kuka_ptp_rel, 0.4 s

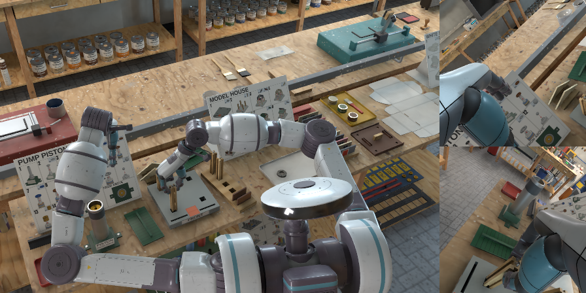R joints 132 3 -88 89 111 -58 -22, 580 338 150, 1 -1 -100, -26 96 -2, 6, tips 22 38 153, 24 73 155, 9 56 79. L joints 102 79 -33 104 80 -91 20, 661 540 304, 0 0 -100, -100 0 0, 119, tips 22 14 152, 30 -130 154, 6 -130 154. Torso joints 335. Camera -663 388 1449, 74 -14 -66, -16 -99 3

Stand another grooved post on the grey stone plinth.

R: PTP_REL {A1 -0.22, A2 0.05, A3 -0.03, A4 0.05, A5 -0.08, A6 0.16, A7 -0.04}
R: GRIP(0.0)
